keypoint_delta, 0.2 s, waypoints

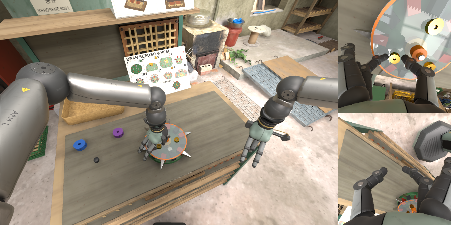R 357 592 342, 0 100 -1, -43 -1 -90, 34, tips 0 -27 145, 23 102 129, 0 25 147, -23 101 131. L -51 650 367, -1 100 1, 82 0 58, 29, tips 0 25 145, 23 -89 139, 0 -22 146, -23 -89 139. Base. Head 0 48. Camera 733, 0 75 67, 100 0 0

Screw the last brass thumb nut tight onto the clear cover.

R500500500502500504498500496t500500500i500501500m500500499r500502498 L501501499480499512519500489t500499500i500491493m500500500r500491494 B500500500
